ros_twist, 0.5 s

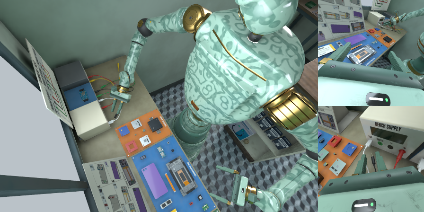R 483 -262 57, 67 48 -56, 59 -81 1, 27. L 264 329 176, 54 -79 -29, -82 -58 3, 110. Base. Camera 536 181 961, -29 -34 -90, -84 54 7

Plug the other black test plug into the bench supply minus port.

right_twist: {linear: {x: 0.001, y: -0.007, z: -0.010}, angular: {x: 0.00, y: 0.00, z: 0.06}}
right_gripper: {position: 0.027}
left_twist: {linear: {x: 0.000, y: 0.000, z: 0.000}, angular: {x: 0.00, y: 0.00, z: 0.00}}
left_gripper: {position: 0.110}
cmd_vel: {linear: {x: 0.000, y: 0.000}, angular: {z: 0.000}}
